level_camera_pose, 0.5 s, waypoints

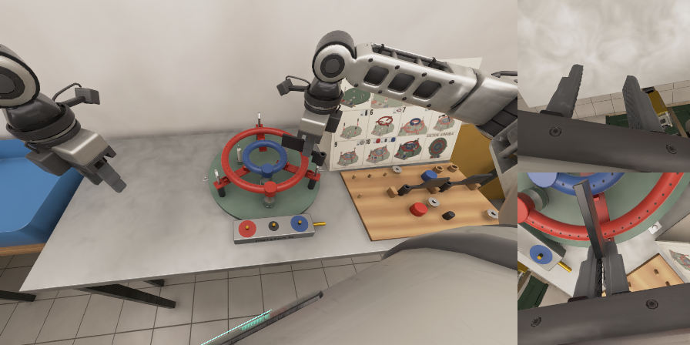R 121 339 341, 0 100 0, 41 0 91, 6. L -297 309 223, 0 100 1, 94 0 -33, 45. Base. Head -22 52. Camera 1340, 0 78 62, 100 0 0
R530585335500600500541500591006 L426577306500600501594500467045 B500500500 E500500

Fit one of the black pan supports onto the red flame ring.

R530594335500600499541501591000
